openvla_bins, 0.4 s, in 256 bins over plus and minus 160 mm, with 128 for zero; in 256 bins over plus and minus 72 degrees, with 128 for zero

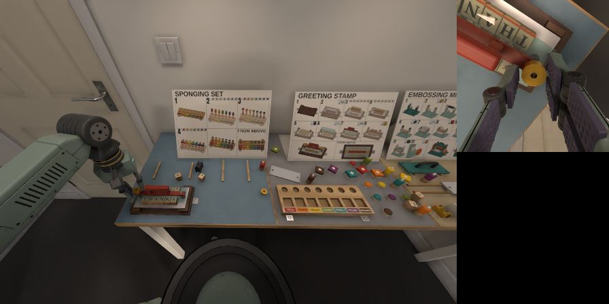R -314 122 514, 0 70 72, -86 36 -35, 28. Base. Head 0 46. Camera 540, 0 -70 -72

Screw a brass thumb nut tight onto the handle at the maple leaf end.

127 128 128 128 67 65 60 128 128 128 128 128
